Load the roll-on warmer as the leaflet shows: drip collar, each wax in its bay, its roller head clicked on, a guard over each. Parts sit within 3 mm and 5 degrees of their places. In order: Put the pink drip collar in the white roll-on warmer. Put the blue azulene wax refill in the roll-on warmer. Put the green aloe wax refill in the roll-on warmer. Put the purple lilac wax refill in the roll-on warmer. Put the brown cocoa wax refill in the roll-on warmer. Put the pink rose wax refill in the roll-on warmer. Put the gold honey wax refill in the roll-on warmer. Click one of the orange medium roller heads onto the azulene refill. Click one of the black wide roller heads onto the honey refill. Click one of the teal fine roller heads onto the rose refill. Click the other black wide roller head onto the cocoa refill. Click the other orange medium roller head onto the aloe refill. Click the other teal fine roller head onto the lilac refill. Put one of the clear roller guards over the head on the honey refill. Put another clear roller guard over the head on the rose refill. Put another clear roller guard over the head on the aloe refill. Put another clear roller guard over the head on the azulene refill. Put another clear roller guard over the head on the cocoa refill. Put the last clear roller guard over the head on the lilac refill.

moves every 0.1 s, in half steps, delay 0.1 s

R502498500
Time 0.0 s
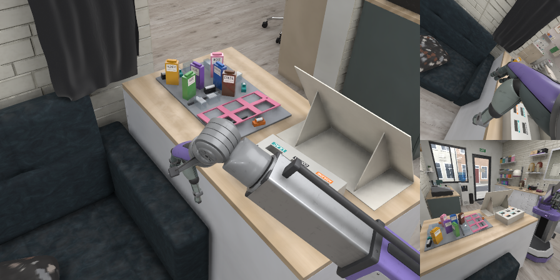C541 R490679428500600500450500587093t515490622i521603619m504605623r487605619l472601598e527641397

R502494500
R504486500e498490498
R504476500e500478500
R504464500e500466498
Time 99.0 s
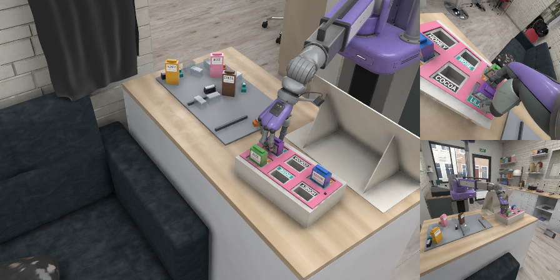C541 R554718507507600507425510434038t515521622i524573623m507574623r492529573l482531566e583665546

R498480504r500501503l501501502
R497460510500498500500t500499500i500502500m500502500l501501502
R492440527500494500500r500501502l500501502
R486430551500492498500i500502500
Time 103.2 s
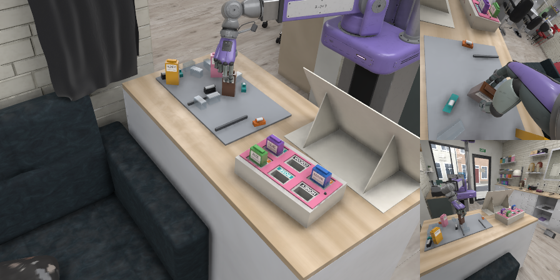C541 R523719604503599514478515403041t515520622i524576623m507576623r492531578l481533570e548665630

Rt500506500i500494500m500495500
Ri500494500
Rt500505500i500494500m500495500
Rt500504500i500494500m500495500
Rt500504500i500494500m500495500
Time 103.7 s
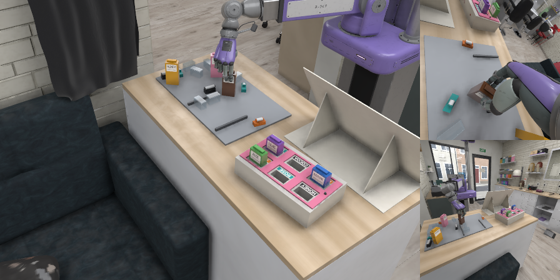C541 R523719604503599514478515403028t515526622i524569623m507570623r492531578l481533570e548665630

Rt500504500i500494499m500495500
Rt500500499i500498500m500495500
Rt501503499i500497500m500499500
Rt501510497i499495499m499498498r500499498l501499499
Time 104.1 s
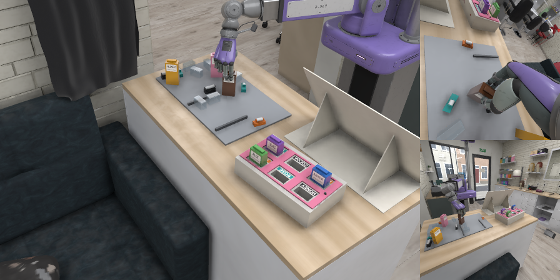C541 R523719604503599514478514403023t515526622i524565623m507565623r492531578l481533570e548665630

Rt502516495i499492498m499495497r500499496l501499496
Rt502517495i499492498m499493497r500499496l502499496
Rt502515495i499491498r500499496l502500496
Rm500493498r500499496l502500496
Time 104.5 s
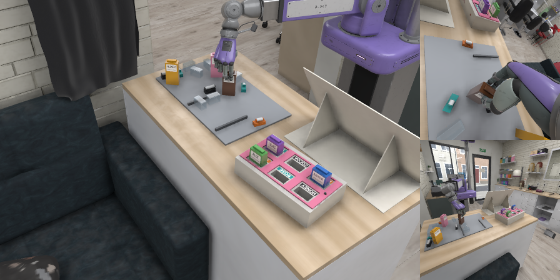C541 R523719604503599514478514403021t515529622i524564623m506565622r492530575l483531566e548665630

Ri498491498r500499496l501499496
Rr500499496l501499496
Rt501514496r500499496l500499496
Rr500499496
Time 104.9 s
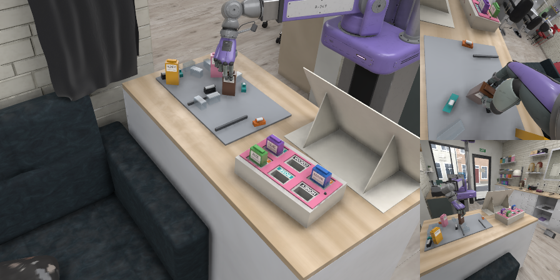C541 R523719604503599514478514403020t515529621i524565623m506565623r492529571l484531562e548665630

R502488500r500499496l500500498
R504470496500502502500
R510456475500504502500r500500497l500501498
R524450444500510502500
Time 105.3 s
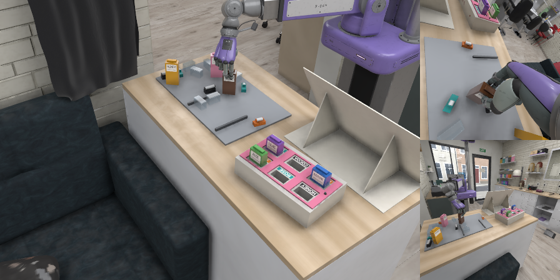C541 R523716603503599514477514404021t514529622i524564623m506565623r492528567l483530558e550661628

R534454417500514502500
R543462401498516502500r500501498
R545470395498516502500
R545472395498516502500
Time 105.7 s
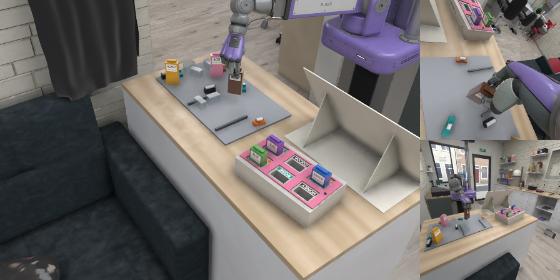C541 R529708588503599514469514406021t514529622i523564623m506565623r492528565l483531556e556656618

R543472395498518502500
R543472395498518502500
R545472393498516502500
R545470395498516502500
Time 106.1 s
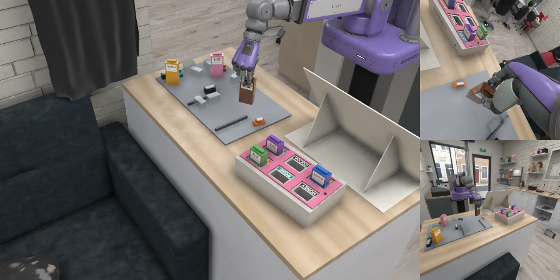C541 R538703566503599514457514411021t514529622i524564623m506565623r492529564l483531556e566652599

R545470397498518502500
R545472397498518502500
R545470395500516504500
R543470395500516504500
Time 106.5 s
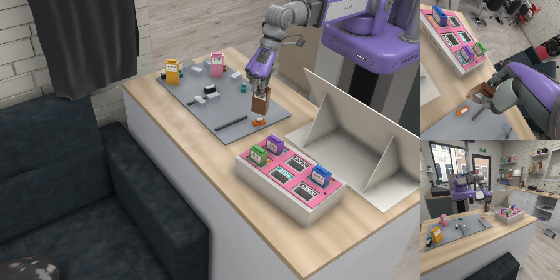C541 R548697544503599513447513416021t514529622i524564623m506565623r492529564l483531556e576647580

R543472397498518502500
R545472395498518502500
R545470395498516502500
R543470395500516502500
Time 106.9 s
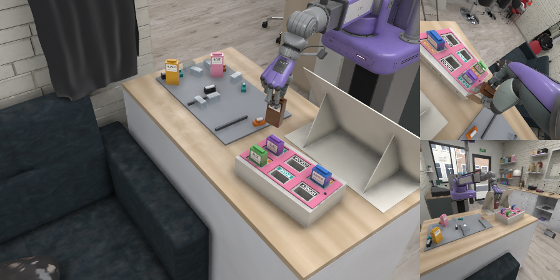C541 R557692522502599513436512424021t514529622i524564623m506565623r492529564l483531556e584643559

R543476397500516502500
R545488397500518502500
R538516409498516502500
R529554430498512502500
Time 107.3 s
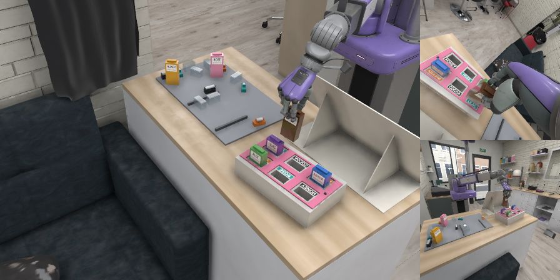C541 R567688497502599514426511433021t514529622i524564623m506565623r492529564l483531556e595640532

R517570459
R509562483500502500500
R502538500
R500514504
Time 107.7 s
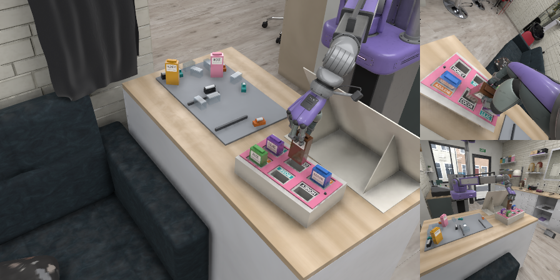C541 R570700489502599514424511436021t514529622i524564623m506565623r492529564l483531556e597649526

hold
hold
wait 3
R500494504
hold
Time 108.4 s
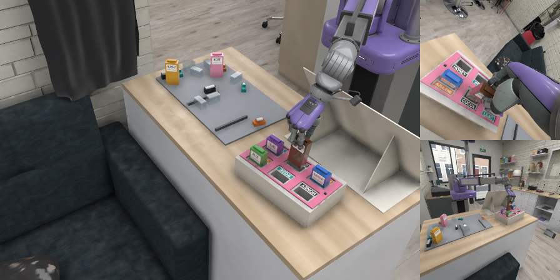C541 R570702489502599514424511436021t514529622i524564623m506565623r492529564l483531556e597651527

R500496504
hold
hold
R498504502500502502500
R498508500
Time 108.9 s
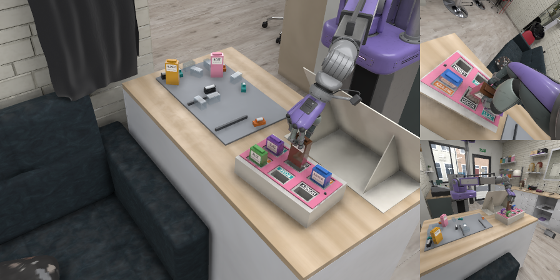C541 R570702490502599514424511436021t514529622i524564623m506565623r492529564l483531556e597651527

R500512500
R502510500
R502506500
R504502498
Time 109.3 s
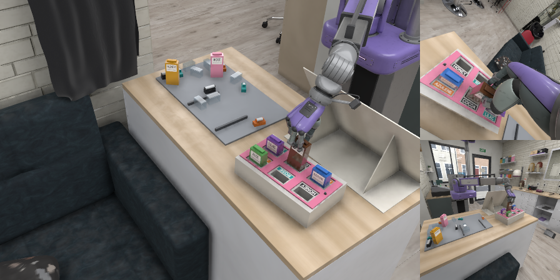C541 R570704489502599514423510437021t514529622i524564623m506565623r492529564l483531556e598653526

R502502500498500500500
R500504504496500498500
R495506510494502494500
R493508513491502493500
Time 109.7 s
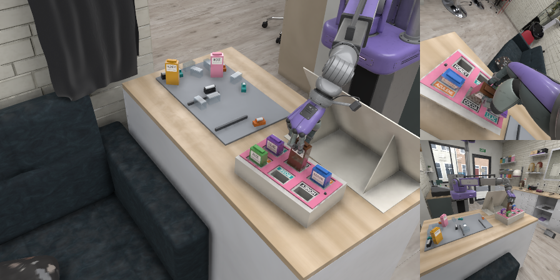C541 R570705489502599513423510437021t514529622i523564623m506565623r492529564l483531556e598654526

R493504511
hold
hold
hold
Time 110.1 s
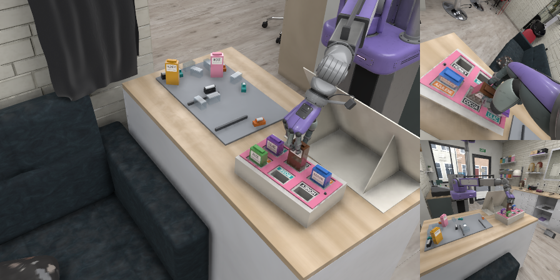C541 R569707490505599509423510437021t514529622i523564623m506565623r492529564l483531556e595655529

R500512504498498498500
R500528506496498496500
R498538506
R498540504
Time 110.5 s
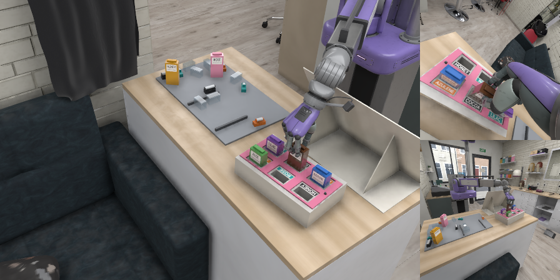C541 R569712490507599507424510436021t514529622i523564623m506565623r492529564l483531556e595660530

R500534502498500500500
R500524502t501513496m500492497r499500499
R500512504
R500506504t501510498i499493499m500494498r500500499
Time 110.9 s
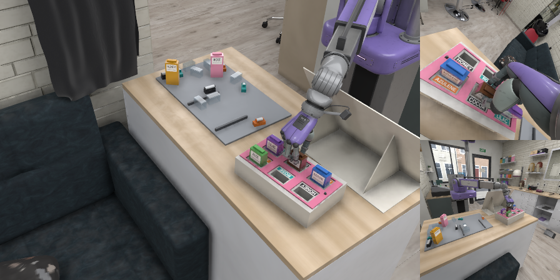C541 R569718490507600507424510436021t514529622i523564623m507565623r492529564l483531556e595665531

Rt500503499i500498499m500498499
Rt501500500i500501500m500501500r501500500
R500500502t500499500
Ri500501500m500501500
Rt500499500i500501500m500501500
